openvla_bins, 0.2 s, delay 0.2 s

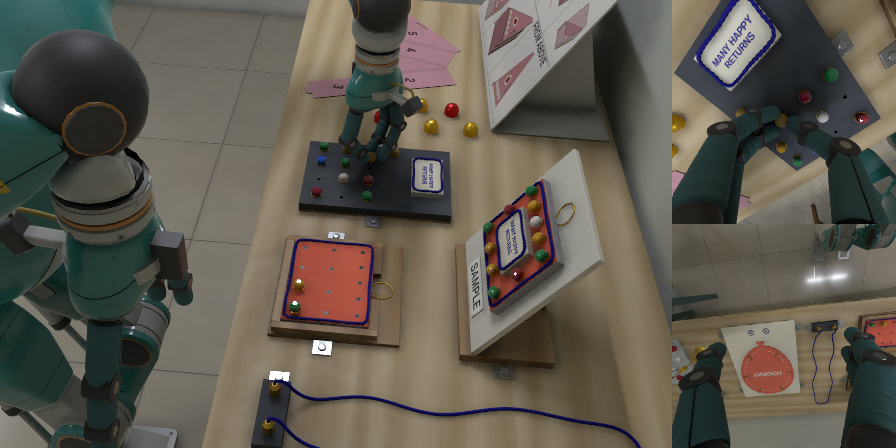R -148 102 590, -3 73 68, 15 -67 73, 126, tips 0 -75 146, 12 74 147, -12 74 147. L 49 -106 1146, -3 74 68, -78 41 -48, 6, tips 0 12 145, 12 -13 147, -12 -10 147. Base. Camera 744, 3 -73 -68

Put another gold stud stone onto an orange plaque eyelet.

128 128 128 128 128 128 255 128 128 128 128 128 128 128 128 128 128 127 127 128 128 128 7 128 128 128 128 128 128 128 128 128 128 128 128
